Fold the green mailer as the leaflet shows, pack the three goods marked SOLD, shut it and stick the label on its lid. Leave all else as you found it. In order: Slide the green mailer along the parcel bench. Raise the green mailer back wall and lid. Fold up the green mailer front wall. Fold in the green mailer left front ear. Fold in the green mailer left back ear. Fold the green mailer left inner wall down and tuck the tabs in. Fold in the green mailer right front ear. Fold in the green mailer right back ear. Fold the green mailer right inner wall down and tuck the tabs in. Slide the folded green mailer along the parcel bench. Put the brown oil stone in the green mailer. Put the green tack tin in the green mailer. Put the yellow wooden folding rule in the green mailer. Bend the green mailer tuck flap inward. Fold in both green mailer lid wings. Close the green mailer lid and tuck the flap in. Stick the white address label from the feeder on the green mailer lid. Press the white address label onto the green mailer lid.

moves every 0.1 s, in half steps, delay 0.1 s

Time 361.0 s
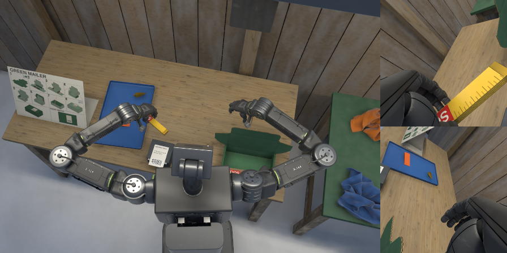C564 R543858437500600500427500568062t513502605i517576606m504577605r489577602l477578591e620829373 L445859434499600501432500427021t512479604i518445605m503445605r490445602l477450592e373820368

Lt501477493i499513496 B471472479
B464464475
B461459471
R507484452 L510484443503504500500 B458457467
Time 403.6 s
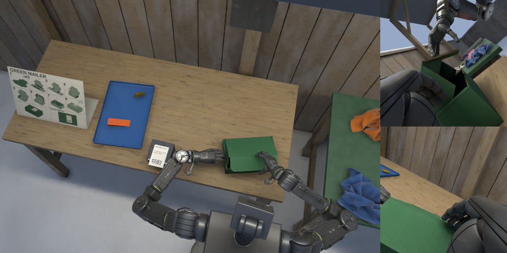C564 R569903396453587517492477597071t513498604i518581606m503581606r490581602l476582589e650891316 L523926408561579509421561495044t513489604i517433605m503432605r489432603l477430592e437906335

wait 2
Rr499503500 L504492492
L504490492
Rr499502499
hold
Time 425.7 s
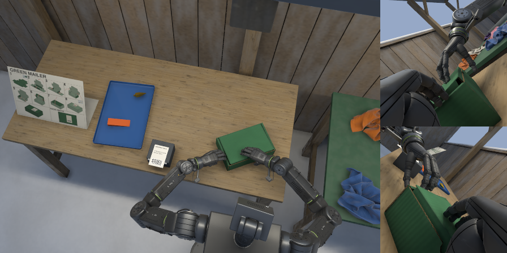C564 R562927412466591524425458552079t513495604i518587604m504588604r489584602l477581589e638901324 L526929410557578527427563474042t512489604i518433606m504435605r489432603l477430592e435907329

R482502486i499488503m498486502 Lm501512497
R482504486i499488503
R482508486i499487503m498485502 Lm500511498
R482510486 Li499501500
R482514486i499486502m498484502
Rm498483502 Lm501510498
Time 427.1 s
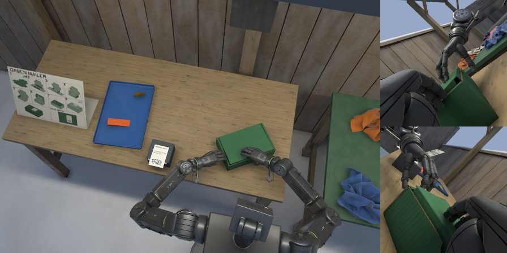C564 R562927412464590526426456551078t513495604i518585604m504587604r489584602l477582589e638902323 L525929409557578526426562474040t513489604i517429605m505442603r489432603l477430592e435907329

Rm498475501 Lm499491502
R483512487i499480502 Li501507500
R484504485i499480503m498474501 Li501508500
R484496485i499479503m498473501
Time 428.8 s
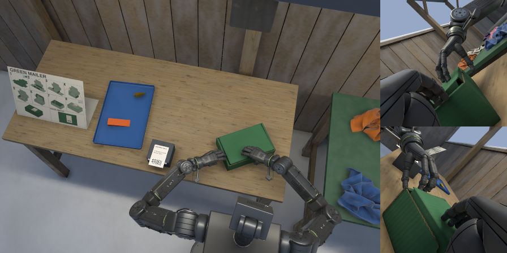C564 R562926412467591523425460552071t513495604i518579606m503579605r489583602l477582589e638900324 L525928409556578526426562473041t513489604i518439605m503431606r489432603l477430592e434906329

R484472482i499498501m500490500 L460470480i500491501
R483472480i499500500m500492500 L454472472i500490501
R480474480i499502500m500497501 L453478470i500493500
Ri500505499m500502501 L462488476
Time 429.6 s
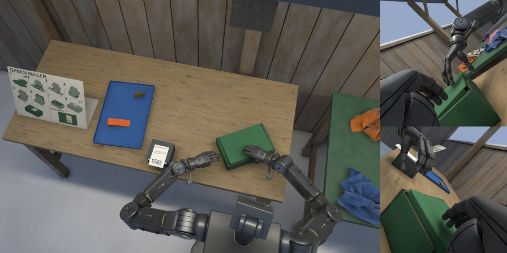C564 R562923413468592522424461553073t513495604i517582606m504579606r489583602l477582589e639899325 L517921405556579526426561473044t513489604i517433605m504432606r489432603l477430592e425898324

Rm500502500
R482486476
R484488467
R486494463
R487498465
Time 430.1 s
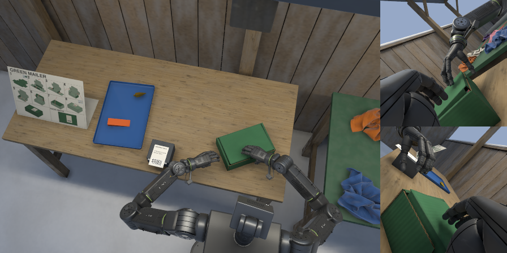C564 R562924412468592522424461553075t513495604i517583605m503583605r489583602l477582589e639899325 L517921405556579525426561473044t513489604i517433605m504432606r489432603l477430592e425898324

R486502471
R485504476
R485504479
R484506482 L492504496
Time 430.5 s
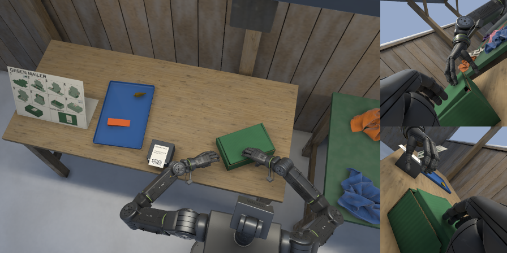C564 R563926410468592522424461552075t513495604i517583605m503583605r489583602l477582589e640900323 L517921405556579525426561474044t513489604i517433605m504432606r489432603l477430592e425898324

R484506482
hold
Rm499495501
R478500484i501495501m499494502
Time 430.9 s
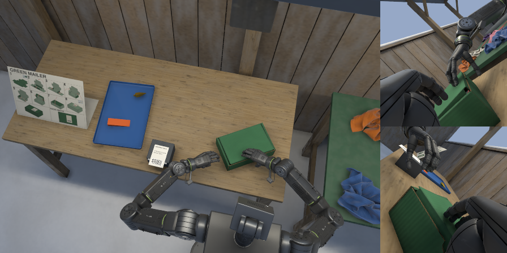C564 R563927410467591523425460552079t513495604i517587604m504587604r489584602l477582589e640901322 L517921404556579526426561474044t513489604i517433605m504432606r489432603l477430592e425898324

Ri501494501m499493502
Ri500493502m499492503
Ri500493502m499491503
Ri500492502
Ri500492502m499490502 L493506498
R480490483i500491502m500489502 L508512507500498497500
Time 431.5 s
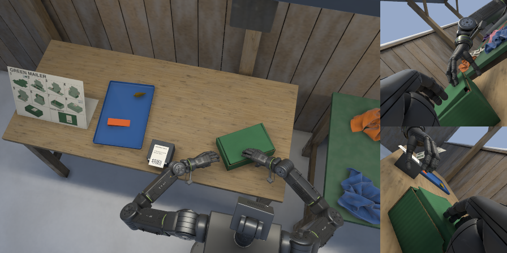C564 R563927410466591524425459552078t513495604i518586605m503587605r489583602l477582589e640901322 L517921404556579526426561474044t513489604i517433605m504432606r489432603l477430592e426898324

R480480483m500488502 L523522515502498496500
R480468483506496498500 L537528523502498493500
R481460484514496502500i501493501m501490500 L541530522504498492500
R479458488524496505500 L533530515
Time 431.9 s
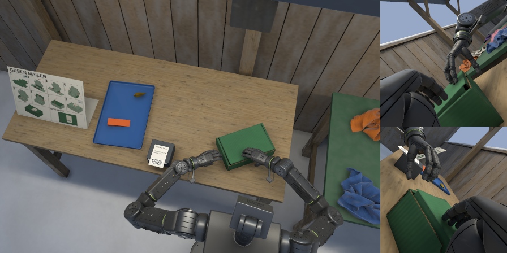C564 R562925410467591524425459552071t513495604i517579606m503579607r489583602l477582589e640900322 L521924408558577526427563474044t513489604i517433605m504432606r489432603l477430592e429902326

R471462494529496509500i500503499m500503499 L525530507
R468474501530496510500i500506499m500507499 L512530503
R470484502530496510500m500507499 L504526499
R476488501 L499522498
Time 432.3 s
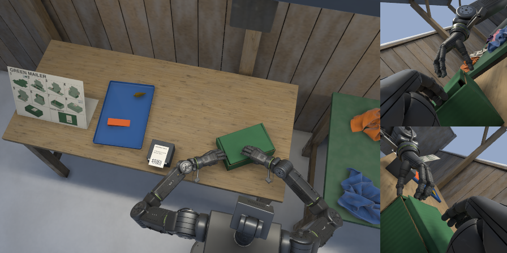C564 R560921412463585536427449545073t513495604i518581606m503580605r489584602l477582589e639902321 L526928410559576527429565474044t513489604i517433605m504432606r489432603l477430592e435907328

R480488497514498505500m500502500 L496520495
R482488496 L499518496
R483490497 Lm499505499
R484492499 Lm499507499
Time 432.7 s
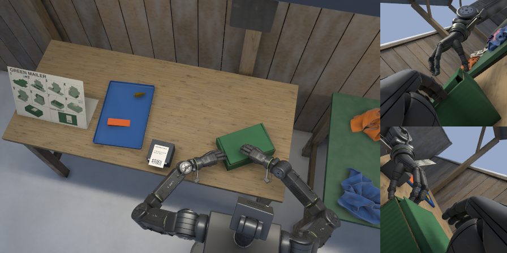C564 R558920414460581542428444541075t513495604i518582605m503583605r489583602l477582589e637904321 L526930410560575528429566474048t513489604i517429605m504427605r489432603l477430592e436909327

R486494498 Li500505501m499508500
R488494494502498499500 Li501506500m499509500
Li501507500m499510500
Lm499511500
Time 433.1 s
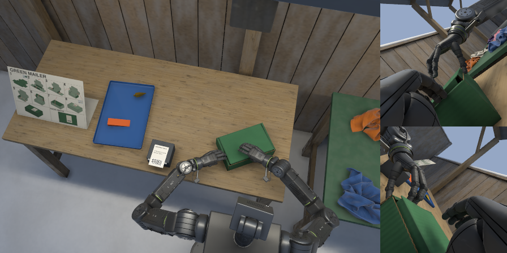C564 R558920415460581542428444541075t513495604i518582605m503583605r489583602l477582589e636904322 L526930410560575528430566475047t512489604i517429605m504428605r489432603l477430592e437909327

Li501507500m499511500
Li501508500m499511500
Lm499512500
Li500508500
Li500508500m499513499
R489492488 Li500508500m499513499
R488492487 Lm499514499
Li500509499
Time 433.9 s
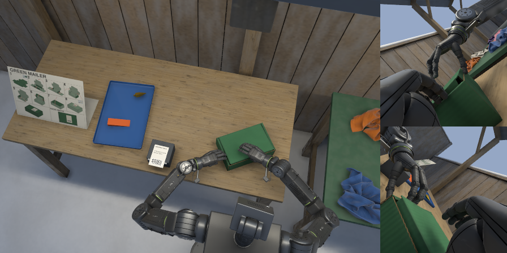C564 R558920415460581542428444541075t513495604i518582605m503583605r489583602l477582589e636904322 L526929410561574528430567475046t512489604i518431606m503430606r489432603l477430592e437909327

Lm500515498
hold
Lm500515498
hold
R491494492
R492498493 Lm500516497
R492498496
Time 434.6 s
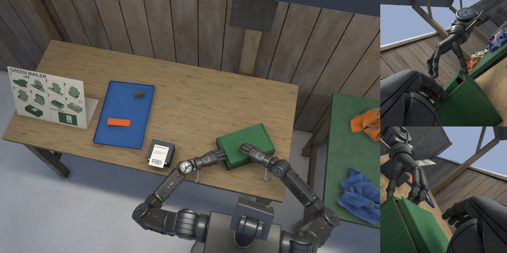C564 R558920415460581542428444541075t513495604i518582605m503583605r489583602l477582589e636904322 L526929410561574528430567475045t512489604i518432605m503430605r489432603l477430592e437909327

R490498497 Li501509499
R488494497 Lm500517497
hold
R486490491
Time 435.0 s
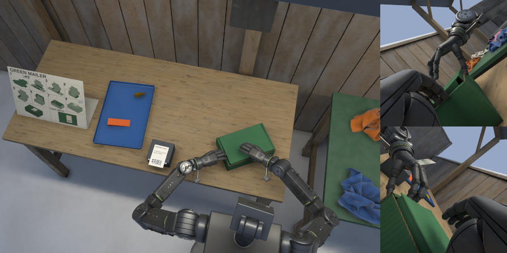C564 R558921416461582542428444541075t514495604i518582605m503583605r489583602l477582589e636904323 L526929410561574528430567475044t512489604i518432605m503431605r489432603l477430592e437909327

R485486489t497502501 Li500508499
R485478489498496501500 Lm500517497
R485468489497496500500
R485458489496496498500t496504500
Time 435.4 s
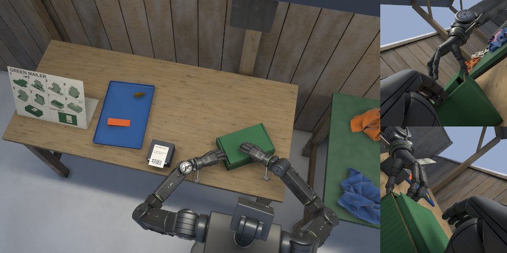C564 R558920417461582542428444541076t514494604i518582605m503583605r489583602l477582589e636904323 L526929410561574528430567475044t512489604i518433605m503431605r489432603l477430592e437909327

R483450490496496498500 Li500508500
R481442494495496496500
R478434497493496498500t497503500
R476426501492496496500e469458572 Lm500518496
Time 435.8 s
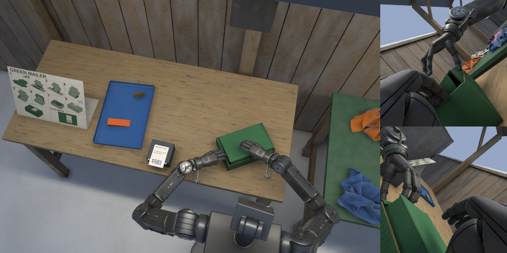C564 R558915417462584539427447543075t513495604i518582605m503583605r489583602l477582589e636901326 L526929410561574528430567475044t512489604i518433605m503431605r489432603l477430592e437909327

R472422503492494496500e464454576
R469418508492494496500e458450581 Li500507499
R465418510492492496500e449450582
R462420513492492496500t499502501
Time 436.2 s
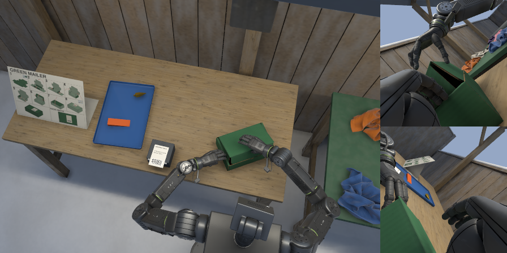C564 R557905420464587533426451547074t512496604i518582605m503583605r489583602l477582589e635894333 L526929410561574528430567475044t512489604i518433605m503431605r489432603l477430592e437909327

R459424515494492495500 Lm500518496
R456428515495492496500t498504501
R455434513496490498500
R454440509498490497500 Lm500519496
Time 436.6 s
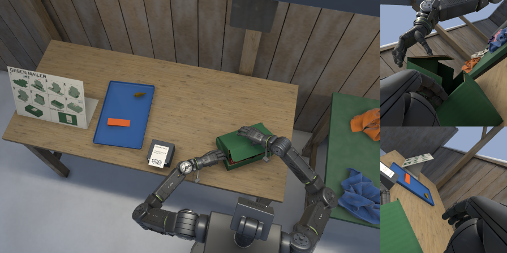C564 R554895427467590527425457550076t513494604i518582605m503583605r489583602l477582589e631886342 L526929410561574528430567475044t512489604i517433605m503432605r489432603l477430592e437909327

R452448503499490498500t497505500
R455456493t498504500
Rt501499500 Li501506500
Rt502497500
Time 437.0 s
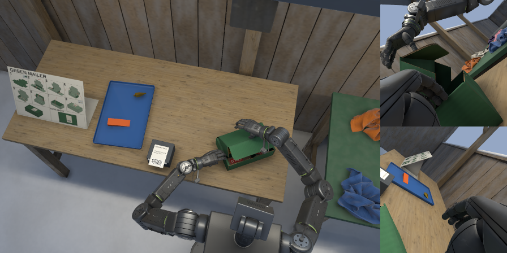C564 R552889432468592522424461552071t511499605i518582605m503583605r489583602l477582589e626881348 L526929410561574528430567475044t512489604i517433605m503431605r489432603l477430592e437909327

R466474468
Lm500520495
R467474465
R470474462t500501500i500498500m500498500r500498500l500498501
R493470446502498496500t500507500i500492500m500492500r500492500l500493503
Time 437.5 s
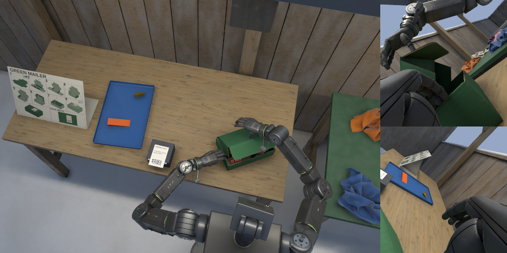C564 R552889434468592522424461552074t512496605i518582605m503583605r489583602l477582589e625880349 L526929410561574528430567475044t512489604i518433605m503431605r489432603l477430592e437909327

R521466427497510492500t500511500i500488500m500488500r500488500l500489503
R546472411491524487500t500510500i500489500m500488500r500488500l500490502e540478483 Li500506500
R562486405487536485500t500509500i500496500m500495500r500495500l500496500 Lm500521495
R566502404483542483500t500503500i500497500m500496500r500496500l500499500
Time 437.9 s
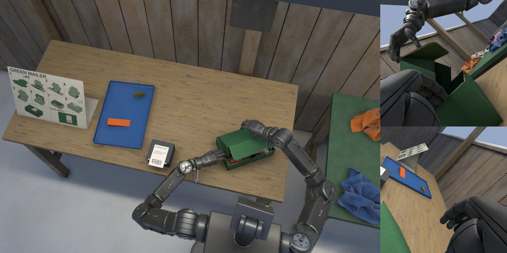C564 R558887429473594521428466561053t513506605i518571606m503572605r489572602l477571592e632879345 L526929410561574528430567475044t512489604i518433605m503431605r489432603l477430592e437909327

R569514405481544481500t500502500
R565530405481540484500t500499500i500499500m500499500l500499500
R562542405481538484500t500507499i500496499m500498499
R556552404482534486500t500499500i500499500m500499500e527508465 Lm501521494
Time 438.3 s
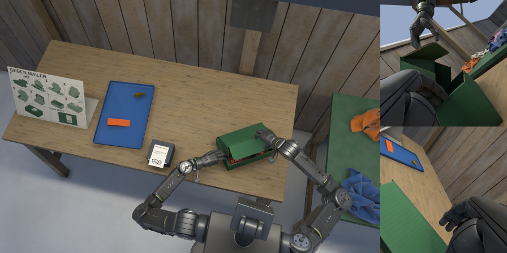C564 R573890417487598516446480582046t513509605i518568606m503568605r489569602l477570592e643876336 L526929410561574528430567475044t512489604i517433605m503432605r489432603l477430592e437909327

R553556407485532486500t500507499i500495500m500497500e528492467
R534542428487522489500t500499500i500501500m500500501e519490481 Li501505499
R514524452t500499500m500501500e499490506
hold
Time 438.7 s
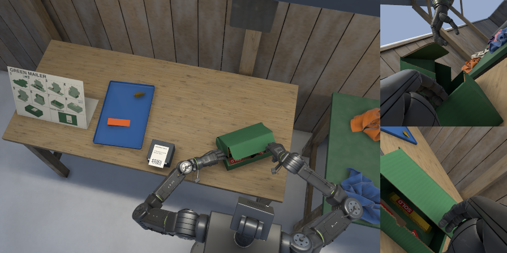C564 R585899404497600509464491593039t513514604i518565605m503566605r489568602l477570592e652875326 L526929410561574528430567475044t512489604i518433605m503432605r489432603l477430592e437909327

Li500504500
hold
hold
Li500504500
hold
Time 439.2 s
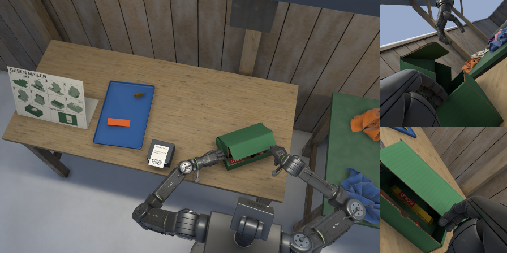C564 R586900402498600506466493594044t512511605i518567605m503568605r489568602l477570592e653874325 L526929410561574528430567475044t512489604i518433605m503432605r489432603l477430592e437909327

R485498489 Li500503500
Lm500521495
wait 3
R489520488514496505500 Li500503501
R491542487527498510500
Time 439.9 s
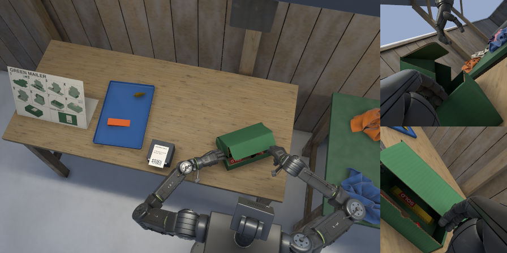C564 R586900402498600506466493594044t512511605i518567605m503568605r489568602l477570592e653874326 L526929410561574528430567475044t512489604i518433605m503432605r489432603l477430592e437909327

R493564488538498514500 Lm501522494
R493578490543498515500
R493586498546498516500
R494588505546500516500 Li500503499
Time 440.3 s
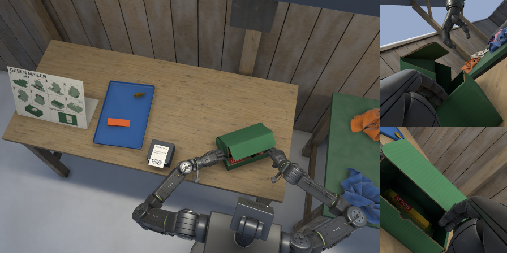C564 R585908403492597524467475591044t512511605i518567605m503568605r489568602l477570592e655881317 L526929410561574528430567475044t512489604i517433606m503432605r489432603l477430592e437909327

R491582514543500515500
R488574524541500515500
R484562532535498511500 Lm500522494
R481550539529498509500
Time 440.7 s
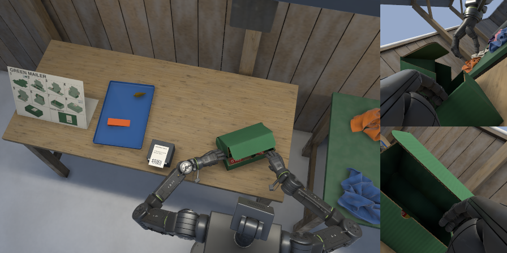C564 R584920406483587547471450582044t512511605i518567605m503568605r489568602l477570592e652894307 L526929410561574528430567475044t512489604i517433605m503432605r489432603l477430592e437909327

R478538541515500504500 Li501502500
R475530541500500500500 Li501502500m501523494
R476528535486500495500
R479528528474498492500
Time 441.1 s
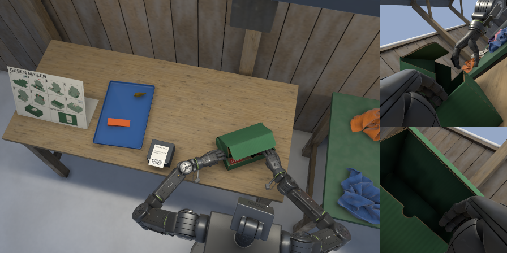C564 R581926413480580556472440575044t512511605i518567605m503568605r489568602l477570592e645904307 L526929410561574528430567475044t512489604i518433605m503432605r489432603l477430592e437909327

R483534517466498488500e486446609
R486538508461498487500e484442606 Li500501500
R487540499459498485500e479444600
R487540492459496485500
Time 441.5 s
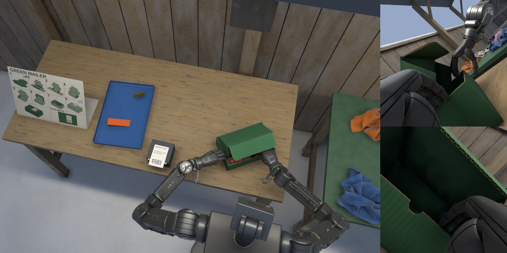C564 R579931418484589543469454583044t512511605i518567605m503568605r489568602l477570592e644898317 L526929410561574528430567475044t512489604i518433605m503432605r489432603l477430592e437909327

R485534486463494487500
R484530485467494489500
R484524485475494493500
R481518484485496496500
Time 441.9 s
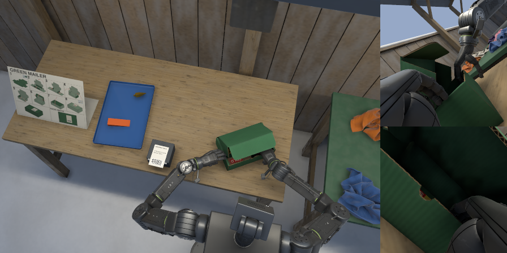C564 R580937418492597523466475591044t512511605i518567605m503568605r489568602l477570592e644892326 L526929410561574528430567475044t512489604i518433605m504432605r489432603l477430592e437909327

R481512484492496499500
R481508484
R480504490
R476500495 Li500501501m500524494
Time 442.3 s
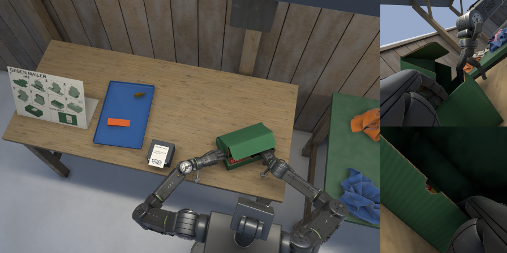C564 R580940417494598517466482593044t512511605i518567605m503568605r489568602l477570592e643891328 L526929410561574528430567475044t512489604i518433605m504432605r489432603l477430592e437909327

R474498499
R471498501
R470498500500492503500m500501501 Li500501500m501524493
R470498500
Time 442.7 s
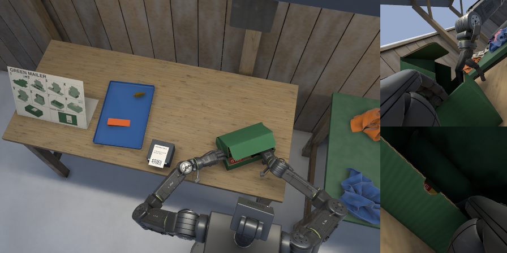C564 R580940419494598516467483593043t512511605i518567605m503567605r489568602l477570592e642891329 L526929410561574528430567475044t512489604i518433606m503432605r489432603l477430592e437909327

hold
hold
Rm500503501
Li500501499
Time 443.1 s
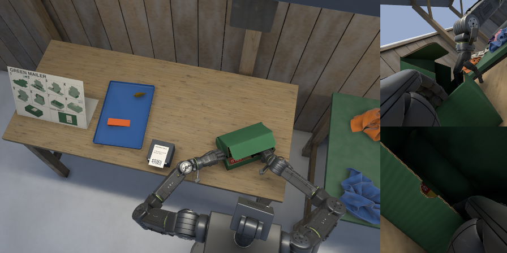C564 R579940421494598517466482592043t512511605i518567605m504566605r489568602l477570592e641891330 L526929410561574528430567475044t512489604i517433606m503432605r489432603l477430592e437909327

Rm500504502
Lm502524493
R474492485 Li501500500
R472486486m499504501
R466480480501492502500
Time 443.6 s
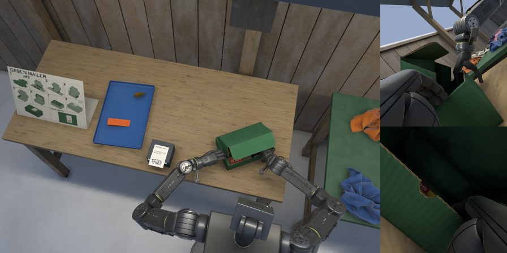C564 R579940421494598517466482593044t512511605i518567605m504568606r489568602l477570592e641891330 L526929411561574529430567475044t512489604i518433605m504432605r489432603l477430592e437909327

R454474472m499500500 Lm500525493
R436476460504494502500m500498499 Lm500525493
R415484448
R404494444501496502500m501498499 Li500500501
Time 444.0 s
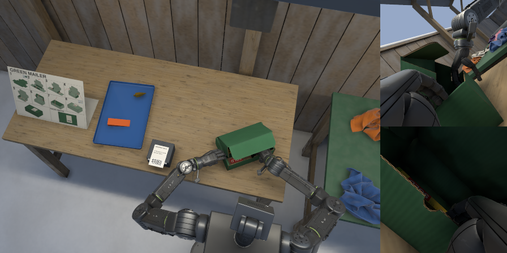C564 R575937419494598518466481592044t512511605i518567605m503569606r489568602l477570592e640891331 L526929411560574529430567475044t512489604i518432605m504432605r489432603l477430592e437909327

R403504445 Li499500501
R414512451
R436520460496498498500
R457524472 Li500501500
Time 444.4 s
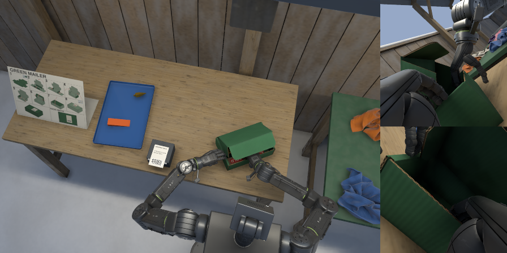C564 R561938412494598518466481592044t512511605i518567605m504568605r489568602l477570592e635896332 L526929411561574528430567475044t512489604i517432606m504431605r489432603l477430592e437909327

R477524482e467498529
R486518491e474494529
R490512497
R491506502
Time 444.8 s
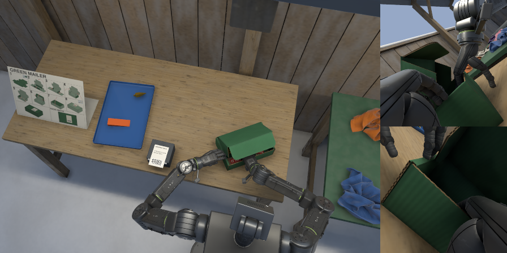C564 R558941410494598517466482592044t512511605i518567605m504567605r489568602l477570592e632898333 L526929411561574528430567475044t512489604i518432606m504432605r489432603l477430592e437909327

R490506503
R488506504m499502501
R485504503498496501500i499502501 Li500501499
R486500501m499503501
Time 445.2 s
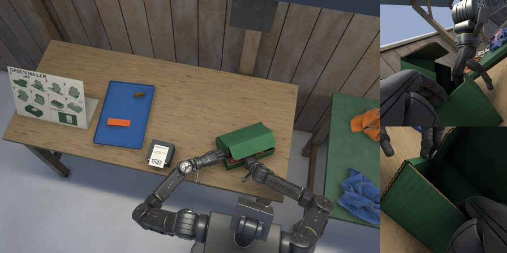C564 R558941412495598517467482593042t512511605i518565605m503566604r489568602l477570592e631898334 L526929410560574529430567475044t512489604i517432606m503432605r489432603l477430592e437910327

R486492495i499505501m500503501
R491482492504496502500i500506501m500502501
R501472484515496504500i500503500m501500500
R513468483526498508500i500499500m500499500
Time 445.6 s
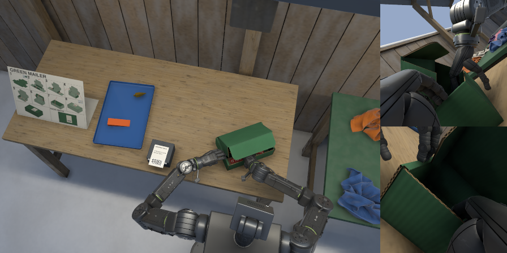C564 R557939413493598518466481592046t512511605i517569606m503569606r489568602l477570592e630898335 L526929411561574528430567475044t512489604i518432605m504432605r489432603l477430592e437909327

R517466483534498512500 Li500501501
R522464489538500514500
R526462491541498515500
R530464490539498513500
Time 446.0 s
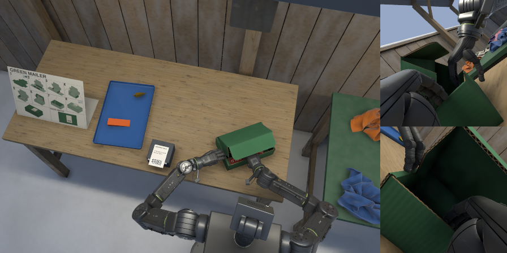C564 R561932412487592536468462587044t512511605i517568606m503568606r489568602l477570592e635900328 L526929411561574529430567475044t512489604i518432606m504432605r489432603l477430592e437910327

R534466482535498511500
R539472472527500510500
R545478460516500505500e527486475
R549474452500500500500
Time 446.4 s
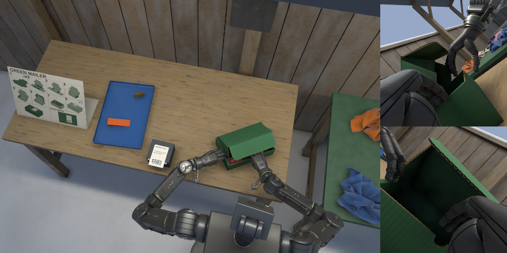C564 R566925410481583552471444578044t512511605i517568606m503568606r489568602l477570592e640903318 L526929411561574528430567475044t512489604i518432606m504432605r489432603l477430592e437910327

R548460447480500493500
R544444452465500486500
R538430460453500483500 Li501500500
R526418471449498481500
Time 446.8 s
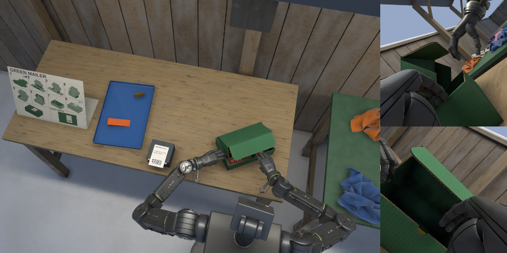C564 R574918403484588544470453583044t512511605i517568606m503568606r489568602l477570592e649895313 L526929411561574529430567475044t512489604i518433606m503432605r489432603l477430592e437909327

R516414481451496481500
R503418488458496484500
R494428492468494486500 Li500501499
R488446494477494492500
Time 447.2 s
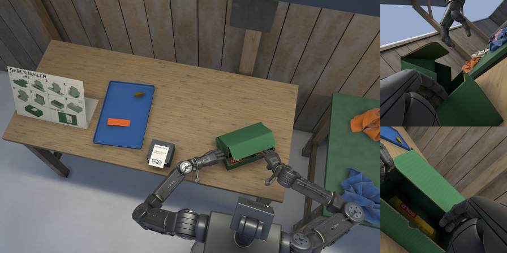C564 R579905400493598521467478592044t512511605i517568606m503568606r489568602l477570592e653878322 L526929411561574529430567475044t512489604i518432605m504432605r489432603l477430592e437909327

hold
R488486491
hold
Li499500501
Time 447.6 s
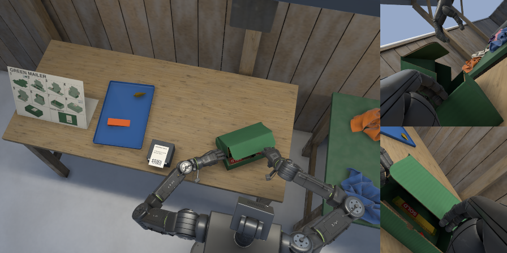C564 R578900400495599513465486593044t512511605i517568606m503568606r489568602l477570592e652873327 L526929411561574529430567475044t512489604i518432605m504432605r489432603l477430592e437909327

hold
R491504492502498499500
R501524492510498503500 Li500501500
R511548495519498506500
R518568497527498510500e507546465
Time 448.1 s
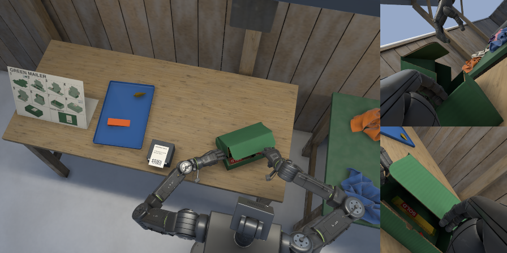C564 R579901401494599516466483592044t512511605i517568606m503568606r489568602l477570592e652873327 L526929411561574528430567475044t512489604i517432605m504432605r489432603l477430592e437909327

R521580502534498512500
R518586507538498514500 Lm500525492
R514588512539498513500
R505584521541500515500
